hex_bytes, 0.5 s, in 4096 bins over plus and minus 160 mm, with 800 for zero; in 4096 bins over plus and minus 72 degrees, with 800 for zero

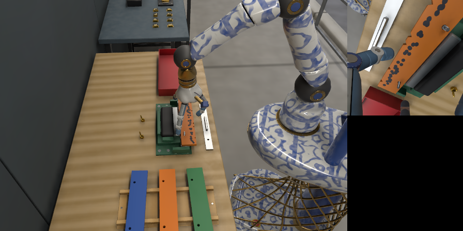R 56 745 748, 10 99 1, -99 10 -4, 140, tips 0 -27 144, 89 51 135, -91 52 133. Base. Camera 822, -1 71 71, 100 1 0

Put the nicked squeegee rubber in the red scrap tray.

79F81999B80180180E01580080E7F380880C804800800800800800800
